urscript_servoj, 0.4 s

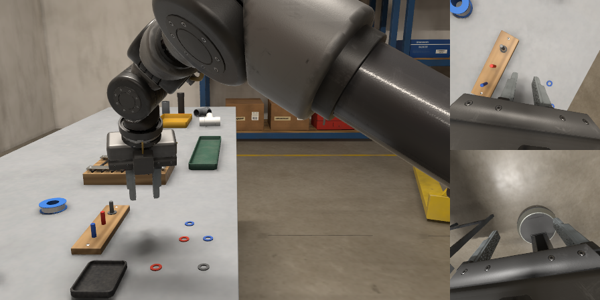R joints 147 -14 -126 88 -35 56 -158, 451 68 984, 0 0 -100, 0 -100 0, 110. L joints -29 128 -2 69 -41 35 120, 531 721 925, 37 10 -92, 26 -97 0, 31. Torso joints 535. Camera -122 555 1175, 97 3 -26, 3 -100 -1
servoj([2.5723, -0.2377, -2.2046, 1.5403, -0.6107, 0.9859, -2.7514]) # right
rq_move(0) # right
servoj([-0.5085, 2.2420, -0.0311, 1.1975, -0.7101, 0.6134, 2.0923]) # left
rq_move(184) # left
set_torso([0.535])

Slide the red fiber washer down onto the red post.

servoj([2.5711, -0.2400, -2.2059, 1.5373, -0.6107, 0.9860, -2.7519]) # right
servoj([-0.2835, 2.1669, -0.0482, 1.6106, -0.8055, 0.3438, 2.2205]) # left
